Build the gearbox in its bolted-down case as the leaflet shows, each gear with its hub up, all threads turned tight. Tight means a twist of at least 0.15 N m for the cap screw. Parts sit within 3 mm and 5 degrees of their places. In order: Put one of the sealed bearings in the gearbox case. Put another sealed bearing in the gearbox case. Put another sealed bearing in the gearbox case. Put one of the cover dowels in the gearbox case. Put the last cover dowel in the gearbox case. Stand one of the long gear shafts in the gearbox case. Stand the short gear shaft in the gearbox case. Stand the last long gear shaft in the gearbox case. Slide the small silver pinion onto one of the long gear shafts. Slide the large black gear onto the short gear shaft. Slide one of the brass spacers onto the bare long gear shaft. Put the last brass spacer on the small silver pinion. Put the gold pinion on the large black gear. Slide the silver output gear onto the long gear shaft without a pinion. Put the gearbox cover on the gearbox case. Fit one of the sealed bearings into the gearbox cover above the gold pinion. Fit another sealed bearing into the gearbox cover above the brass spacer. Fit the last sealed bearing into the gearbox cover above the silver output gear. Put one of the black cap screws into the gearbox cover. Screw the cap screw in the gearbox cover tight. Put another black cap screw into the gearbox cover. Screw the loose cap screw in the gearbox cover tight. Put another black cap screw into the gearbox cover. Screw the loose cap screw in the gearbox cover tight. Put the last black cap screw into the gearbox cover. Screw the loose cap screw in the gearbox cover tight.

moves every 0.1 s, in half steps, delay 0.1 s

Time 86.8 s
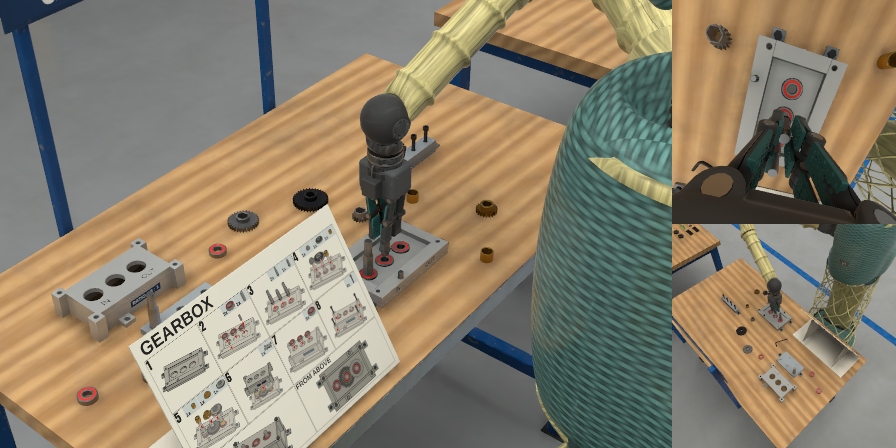C538 R515791624500600501577500436013e603673680

hold
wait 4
R500502500
R500506500
R500508500
R498510500
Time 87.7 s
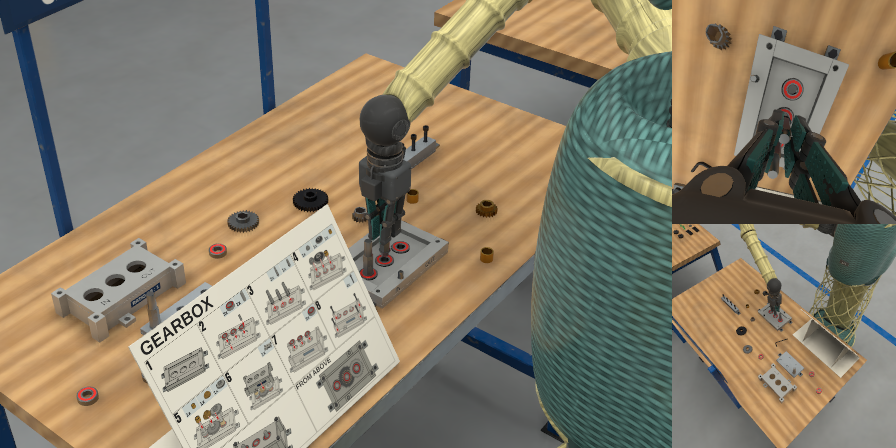C538 R515792624500600501577500436013e603674680

R498510498
R500510498
R500508500
R500508500
R500510500
